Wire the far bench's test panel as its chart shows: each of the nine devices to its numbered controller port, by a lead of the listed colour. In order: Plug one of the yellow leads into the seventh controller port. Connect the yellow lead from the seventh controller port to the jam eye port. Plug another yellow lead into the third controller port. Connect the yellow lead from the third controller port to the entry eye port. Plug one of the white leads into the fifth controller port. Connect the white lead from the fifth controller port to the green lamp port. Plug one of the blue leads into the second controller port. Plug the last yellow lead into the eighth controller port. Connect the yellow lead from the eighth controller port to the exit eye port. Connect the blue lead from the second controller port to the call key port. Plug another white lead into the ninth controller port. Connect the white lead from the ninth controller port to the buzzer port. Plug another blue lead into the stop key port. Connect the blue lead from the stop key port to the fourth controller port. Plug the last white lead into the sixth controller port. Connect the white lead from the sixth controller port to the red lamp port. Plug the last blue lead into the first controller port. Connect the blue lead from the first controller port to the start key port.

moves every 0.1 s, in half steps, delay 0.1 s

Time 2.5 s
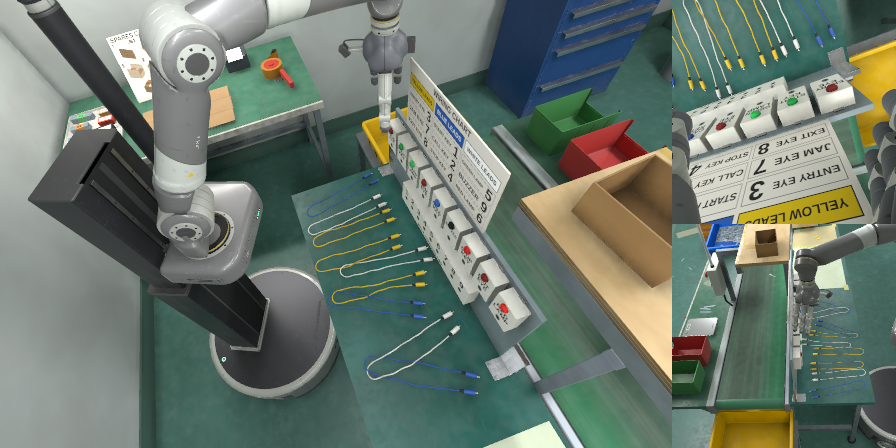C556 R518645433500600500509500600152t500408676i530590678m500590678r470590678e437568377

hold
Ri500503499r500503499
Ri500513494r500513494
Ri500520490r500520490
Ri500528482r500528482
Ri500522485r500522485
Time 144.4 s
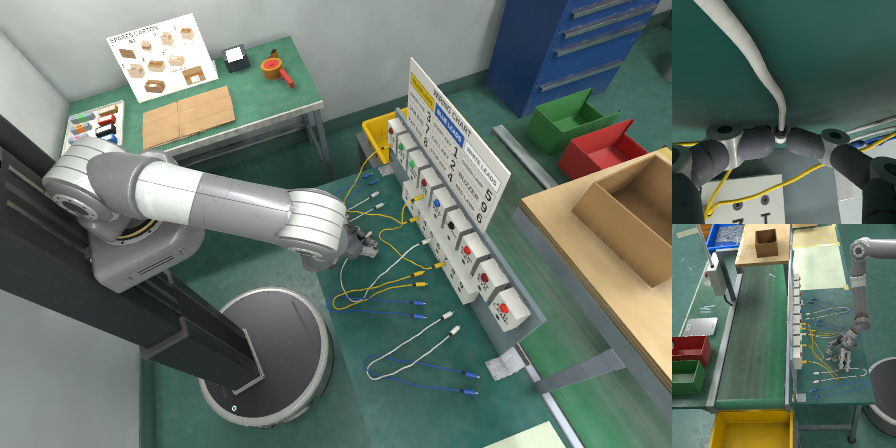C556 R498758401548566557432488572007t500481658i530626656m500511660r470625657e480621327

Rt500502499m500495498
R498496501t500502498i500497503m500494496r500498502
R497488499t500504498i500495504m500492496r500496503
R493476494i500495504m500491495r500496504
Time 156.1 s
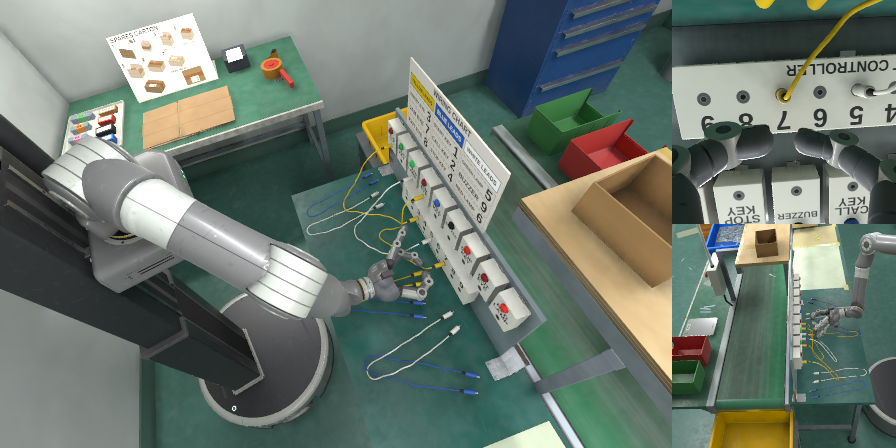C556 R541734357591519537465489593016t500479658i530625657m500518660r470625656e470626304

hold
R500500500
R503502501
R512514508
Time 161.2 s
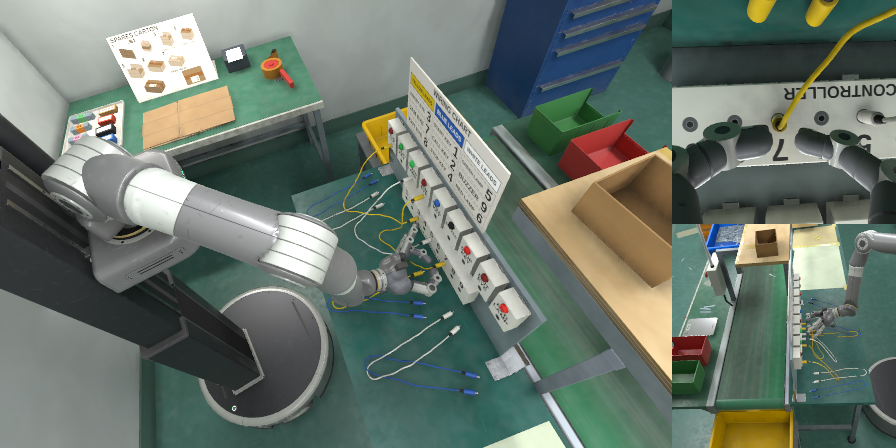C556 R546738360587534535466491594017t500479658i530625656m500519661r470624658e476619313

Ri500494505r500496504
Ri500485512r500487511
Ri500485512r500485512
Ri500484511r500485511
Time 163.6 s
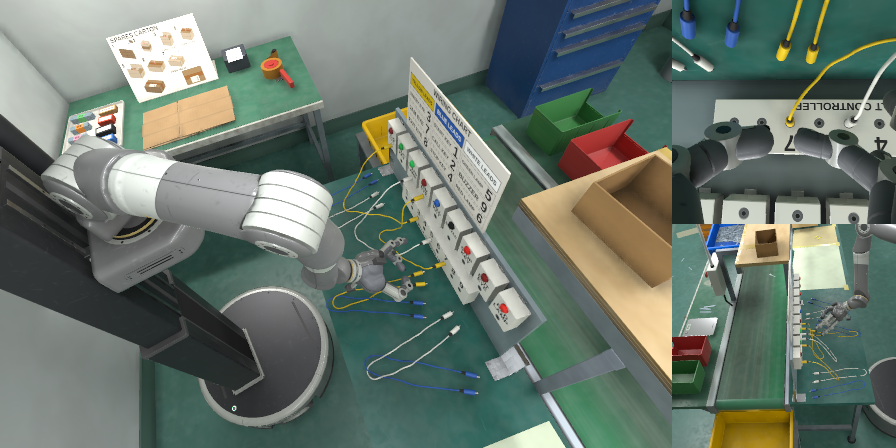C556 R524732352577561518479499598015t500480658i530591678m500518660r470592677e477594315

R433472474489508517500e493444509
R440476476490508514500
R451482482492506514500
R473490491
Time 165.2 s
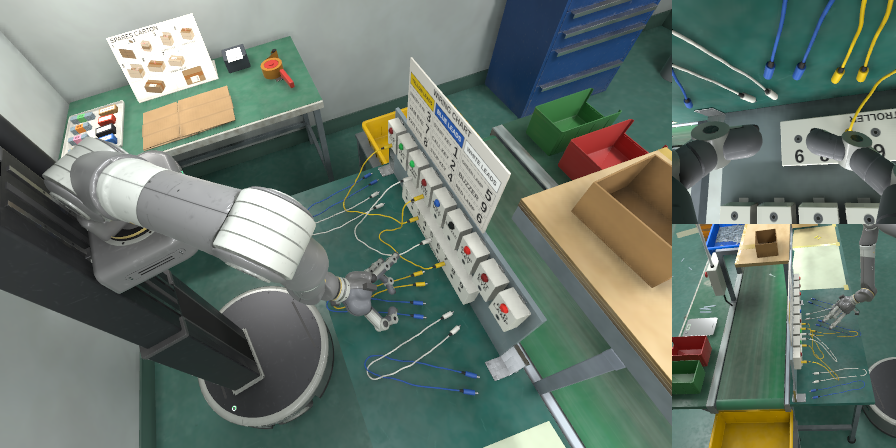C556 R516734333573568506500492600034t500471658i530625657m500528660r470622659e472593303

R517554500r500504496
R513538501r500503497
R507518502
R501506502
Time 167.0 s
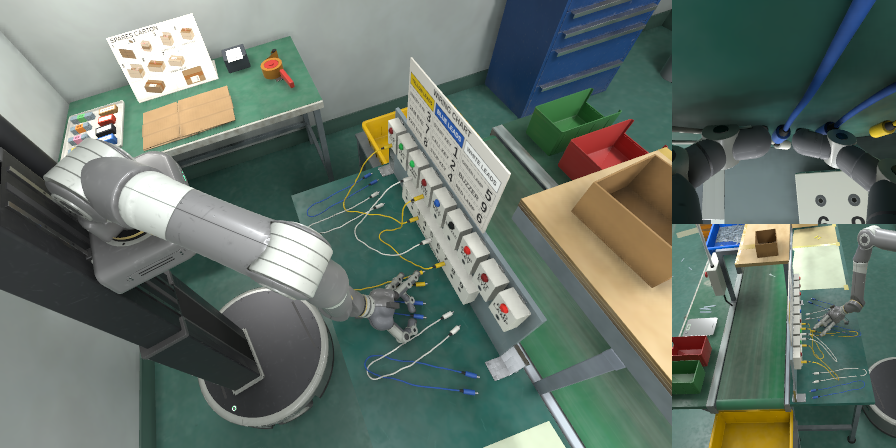C556 R531758330575566505504488599014t500478657i530627655m500516660r470620661e474616307

Rt500504500m500495500
Rt500504500m500495500
Rt500504500m500495500
Rt500504500m500495500
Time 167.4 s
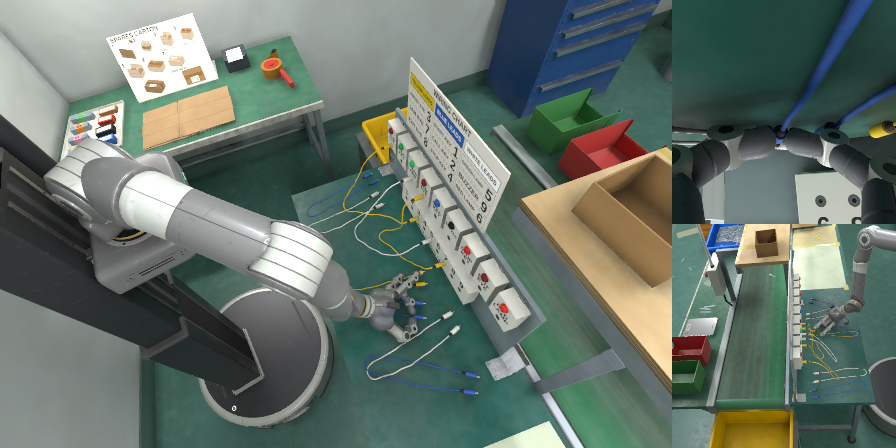C556 R531759330575566505504488599006t500482658i530627655m500511660r470620661e474616307

Rt500506497i500496504m500489494r500503497
Rt500513493i500493506m500479486r500499500
R501504502t500519488i500491508m500471478r500496503
R500496500i500490509r500495504
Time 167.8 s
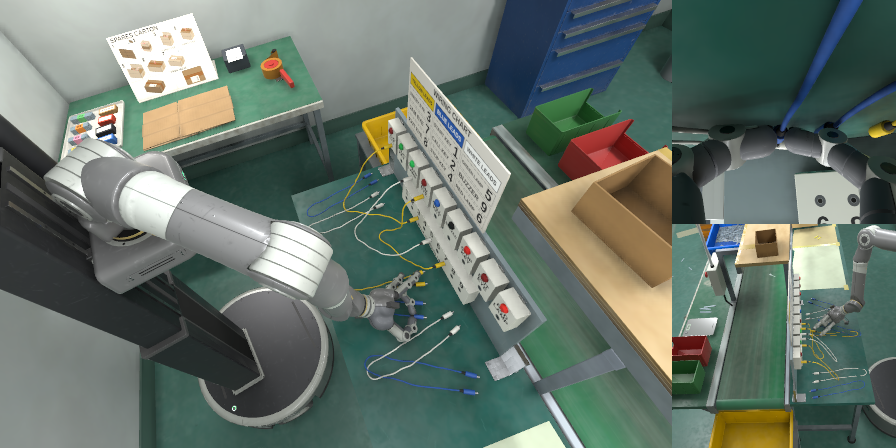C556 R530758330575566506503488599005t500482658i530625657m500510661r470616664e474616307

R497488499i500488510m500471478r500496503
R490478497t500520487i500489508m500471478r500497502
R479470501i500490507
R465464503t500519488i500493505m500472480r500499501e494470485
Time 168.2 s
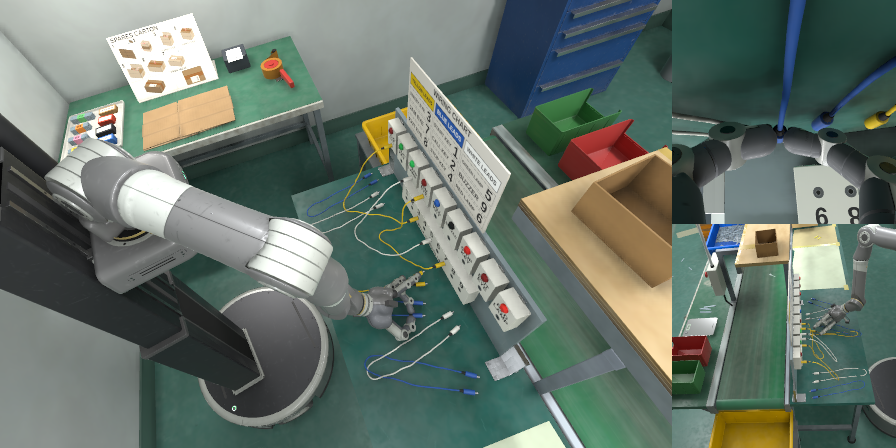C556 R529755330574567505504488599004t500482659i530612667m500510661r470608670e474613307

R456464502t500516490i500492505m500476484r500499500e489474476
R472478500t500513492i500492505m500481488e494484485
R492494501i500495503
Rt500514491i500496502m500479486r500496502
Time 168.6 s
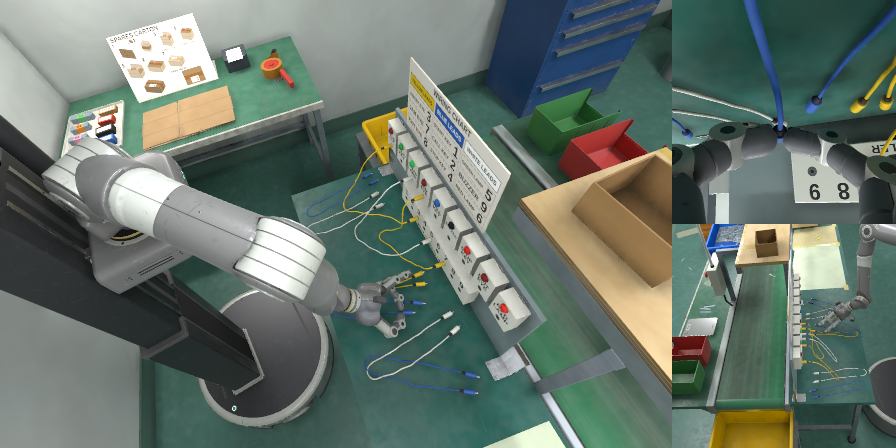C556 R522749331575566505504489599004t500482659i530605672m500510661r470606671e473607304

R502498499t500511493m500483490r500493504
Rt500511494m500484491
Ri500498501r500495502
Ri500498501m500484490
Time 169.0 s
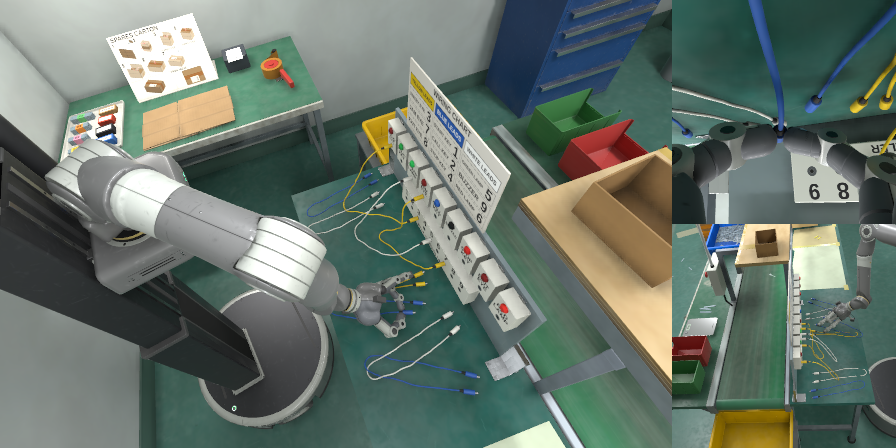C556 R522749331575566505504489599004t500482659i530601674m500510662r470600674e473607304

R493488505500498500500
R484466515497494499500r500496501
R473446525493490498500
R465436537491486499500t500512493i500499500m500482489
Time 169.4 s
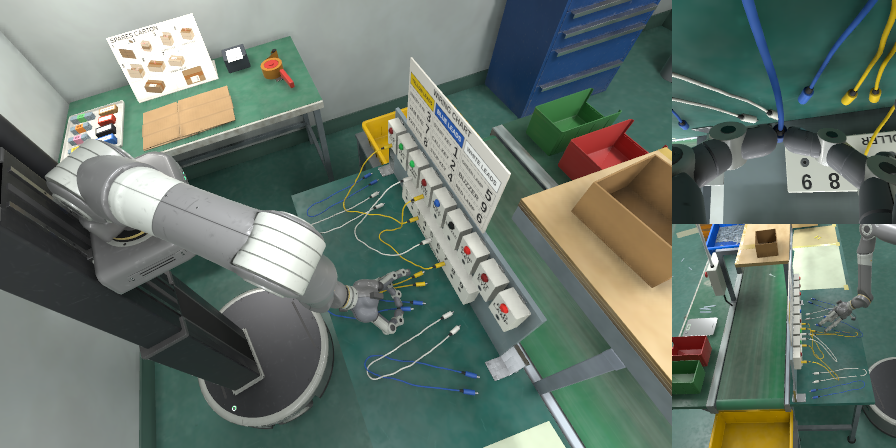C556 R519744333575566506501490600004t500482660i530599675m500510662r470596675e473604304

R461434549489484498500t500513492m500480487e505444518
R457438561489484498500t500515490i500499500m500477484
R457448572490484497500t500517489i500497501m500475482r500501500
R456460581490482497500t500519488m500472480e513482540
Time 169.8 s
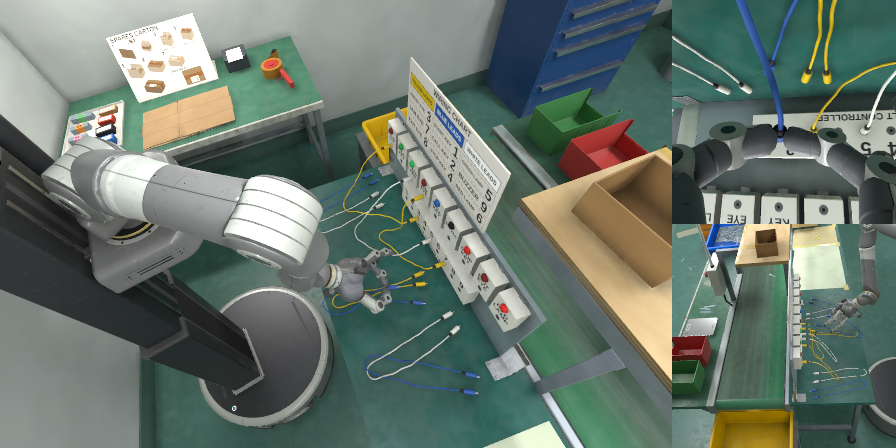C556 R510729345574566510488499599004t500482660i530598675m500510662r470594676e474591308

R458466587488484496500t500520486m500470477e516490543
R460472586489484498500e516496547
R464478591490484497500
R467482594490484497500t500518488i500499501m500472480r500499501
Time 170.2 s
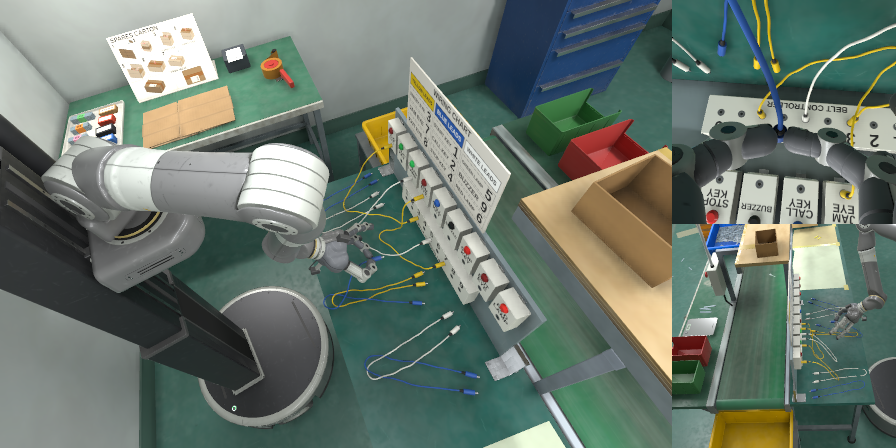C556 R501722363574566514476507597004t500482660i530595676m500510662r470595676e477588318

R471490592490484497500t500516490i500497501m500477484r500497501e517512568
R476496590490484497500t500512492i500495502m500482488r500495502e514516561
R481498580493486498500t500511493i500497501m500484490r500497501e510514556
R485498561495490498500t500512492i500501500m500481488r500501500e508510548
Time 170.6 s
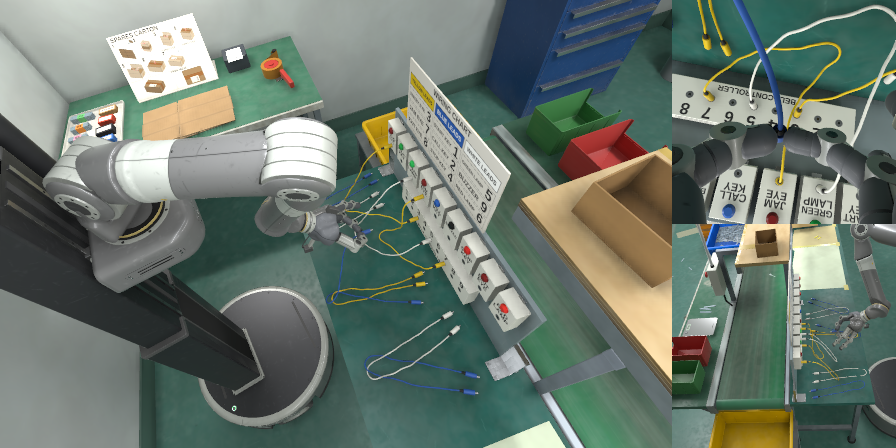C556 R495720382573566517465514593004t500482660i530592677m500510662r470592677e481590333

R490500540496494500500i500501500m500482488r500501500e504506533
Rt500511493i500501499m500484489r500501499
R501500502i500501499m500484490r500501499
hold
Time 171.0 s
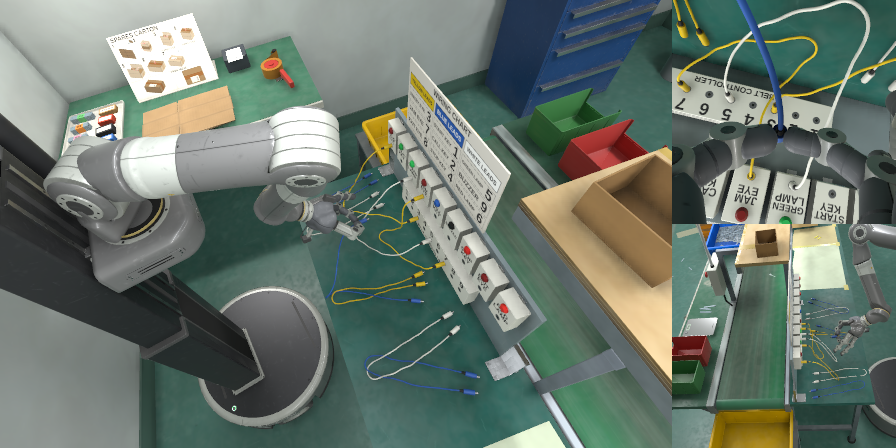C556 R493720391573566519461517590004t500482660i530592677m500510662r470592677e482592341

hold
R522512507497500499500
R546524515493502498500
R565536525491502499500i500501500m500482489r500501500e503514535
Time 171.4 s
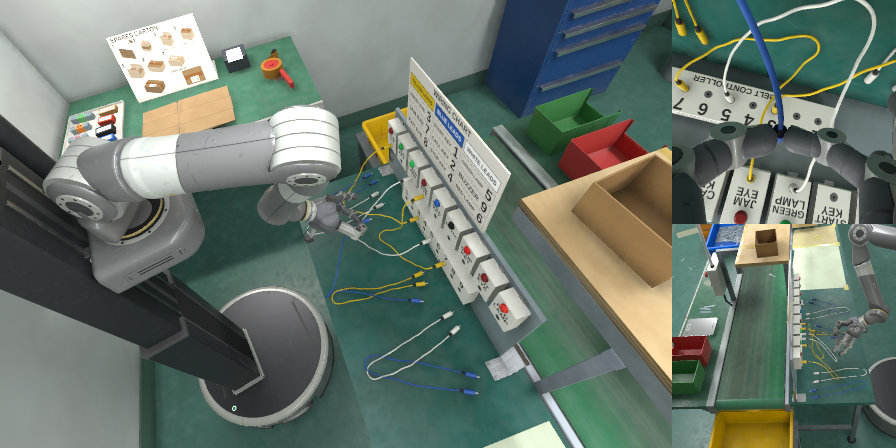C556 R497722392573566518461519590004t500482660i530594676m500510662r470594676e482592342

R574542532491502499500t500513491m500480486e502520540
R571544541t500515490m500477484e502526544
R566544550498502501500t500517489m500475482e501528547
R560542550t500519487m500472479e500532539
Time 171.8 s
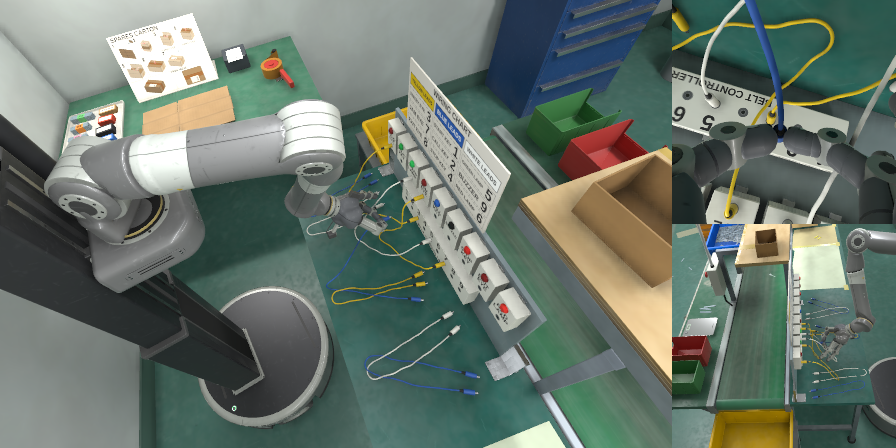C556 R512732400574566513463524590004t500482660i530595676m500510662r470595676e483597351

R550540543t500521486m500470477e499534530
R534536528e498532524
R518532514
R507518506
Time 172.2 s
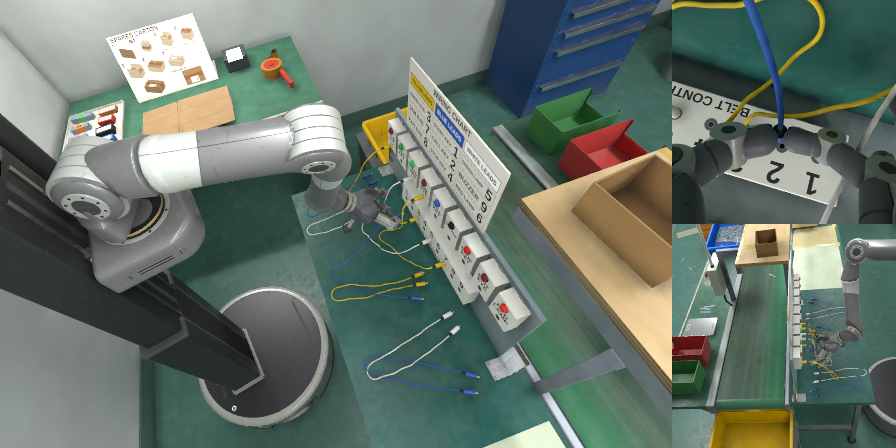C556 R522740408574566512463524590004t500482660i530595676m500510662r470595676e482605359

R500506500t500520487i500499500m500471479r500499500
Rt500518488m500473481
Rt500515491i500496502m500478486r500496502
R503498501t500511493m500483490
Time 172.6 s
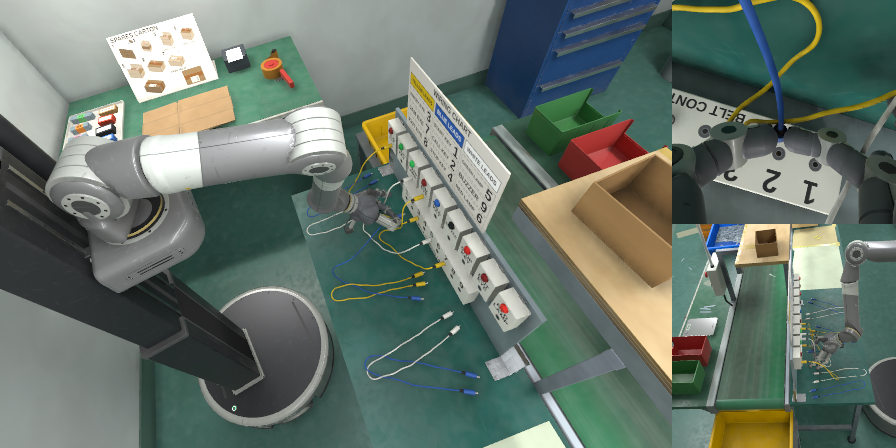C556 R523742408574566513463524590004t500483660i530594676m500510662r470594676e482607360

R512488508i500499501r500499501
R521478516i500501499r500501499
R523482515e503486501
R521492509
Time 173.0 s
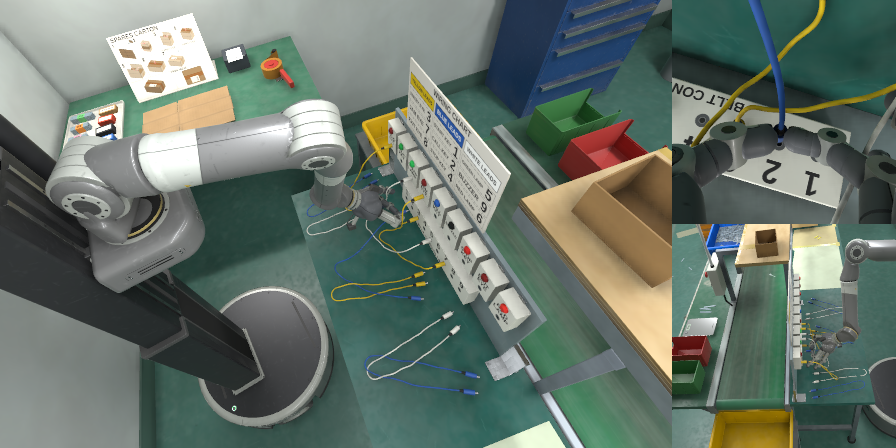C556 R526739411574566513463524590004t500483660i530592677m500510662r470592677e482604361

R515498505
R510498505i500502500r500502500
R508500503
R510500503501498497500
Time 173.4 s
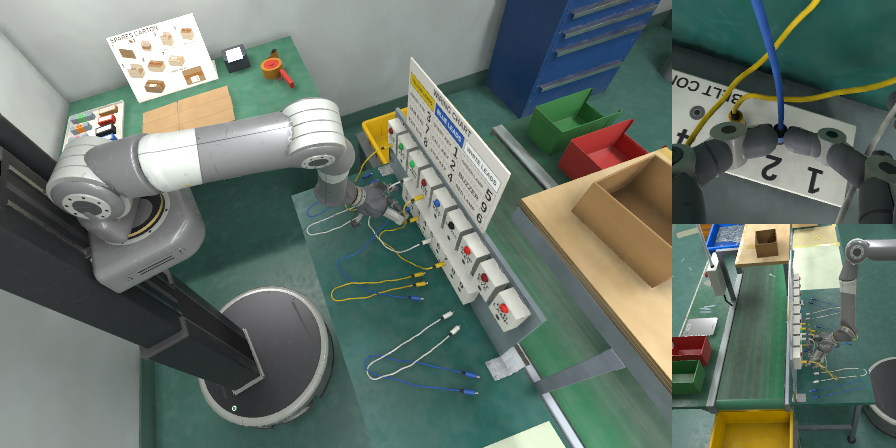C556 R529739412574566513463524590004t500483660i530593677m500510662r470593677e482604361

R507500502505496485500t500513492m500480487
R504500500511494472500t500515491m500477485
R503502501513494467500t500517490m500475483e499570475
R503502501513494467500t500518488m500472480
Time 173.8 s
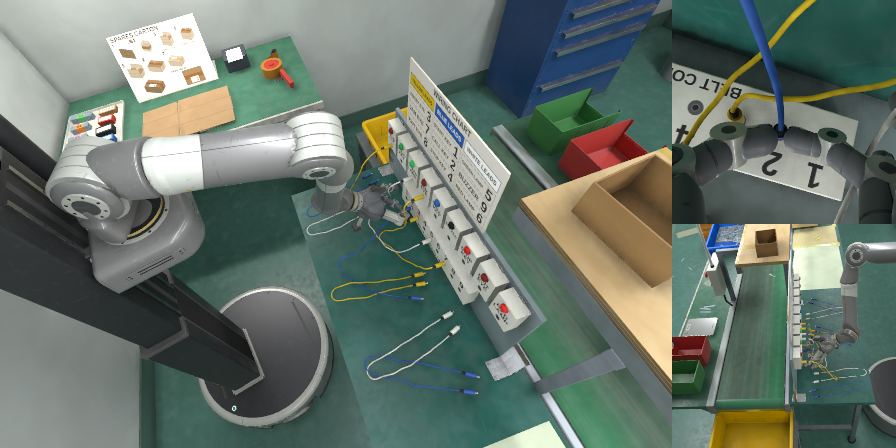C556 R529739412582555518463524590004t500483660i530595677m500510662r470595677e482609359

R504502500513494467500t500520487m500470478
R503504501513494465500t500521486m500469476
R503504501513494465500
R504502500511494468500
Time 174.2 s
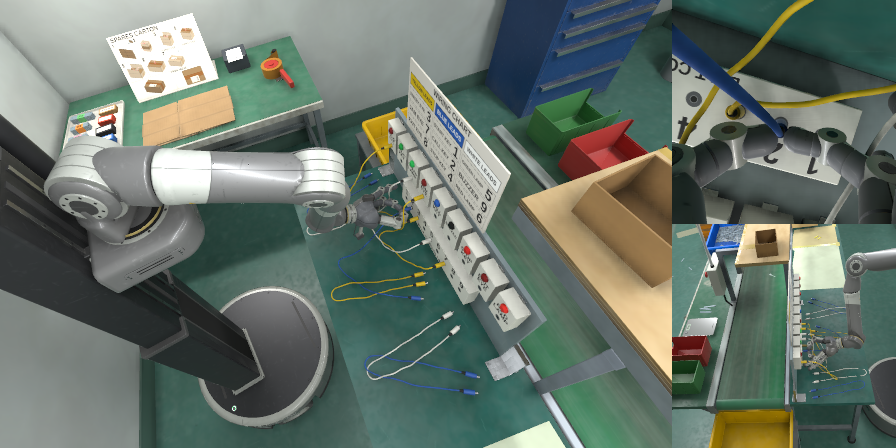C556 R529739412591531526466524591004t500483660i530595677m500510662r470595677e480626355

R507500502507496480500
R512500504
R515498505
R520498507e500500500
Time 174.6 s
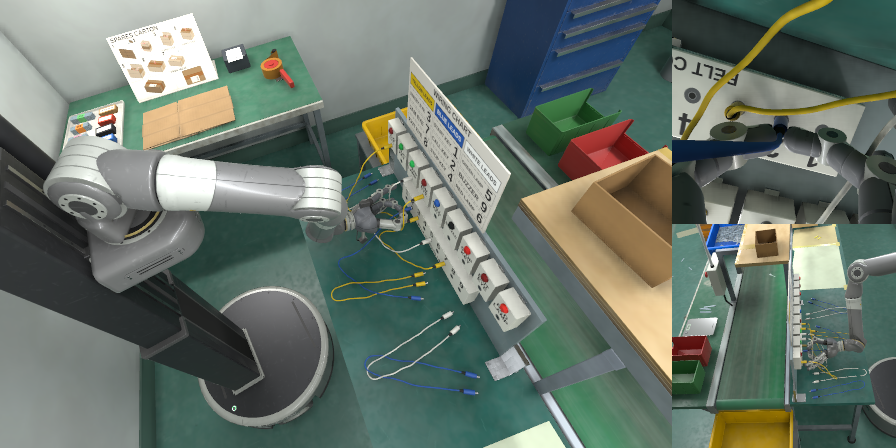C556 R530739412594520529467524591004t500483660i530595677m500510662r470595677e478635353

R522498507
R520500507
R519498506
R517498504
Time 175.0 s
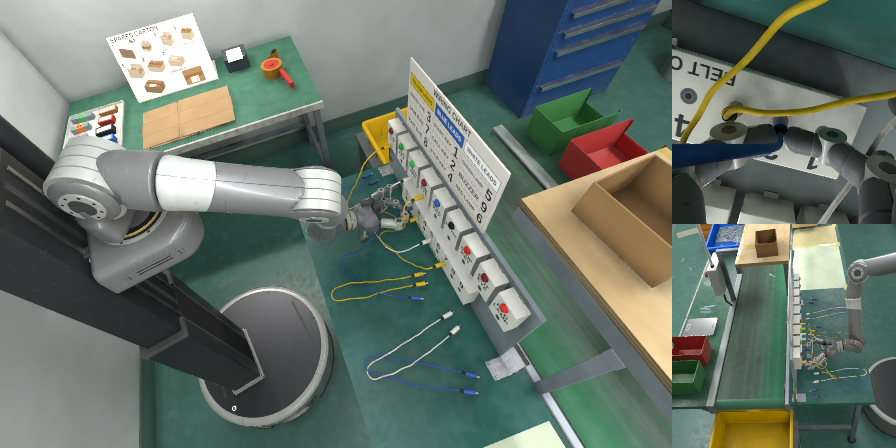C556 R531739413594520529467524591004t500483659i530595677m500510662r470595677e478636353

R514498503
R509498501
R504498500
R502498499
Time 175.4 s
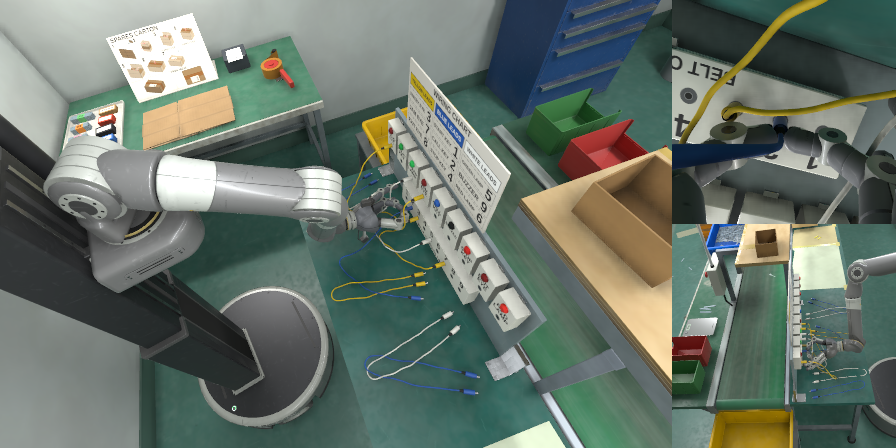C556 R531739413594519529467524591004t500483660i530595677m500510662r470595677e478636353

hold
hold
R504500500t500519487i500503498m500472479r500503498
R507498502t500510493i500514492m500485489r500514492
Rt500501497i500522487m500502496r500517491
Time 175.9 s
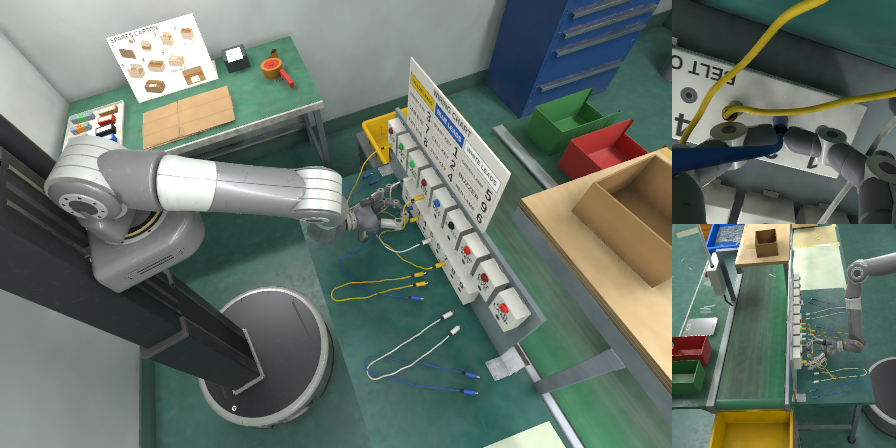C556 R531739413594519529467524591004t500483660i530596676m500510662r470596676e478636353

R504494499501500502500t500497499i500518489m500508498r500522486
R497488497501502515500t500496499i500516489m500509499r500518487
R488486496504504526500i500512491m500508500r500513490
R490490497503502520500t500498500m500503501r500508494
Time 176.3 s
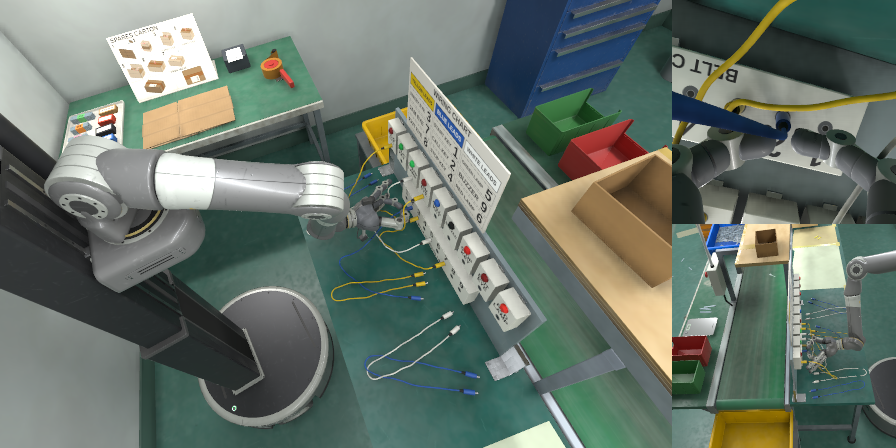C556 R530737413592526529466520592013t500481658i530619662m500517660r470619661e479632353

hold
Rm500499500
Rm500499500r500501499
Ri500499501r500499501
Ri500491508r500491507
Ri500485512r500485512
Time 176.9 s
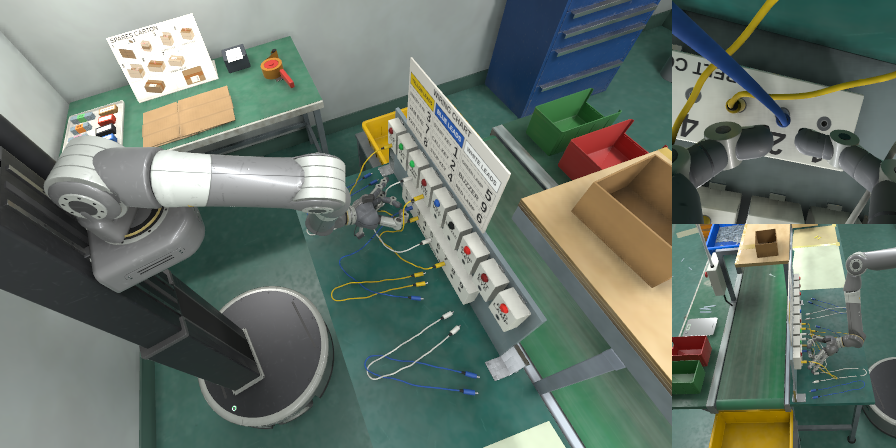C556 R529737412591531529465517592016t500479658i530623658m500519660r470623659e480626352

Ri500484512r500484511
Ri500486509r500484510
Ri500492505
Ri500494503r500489506
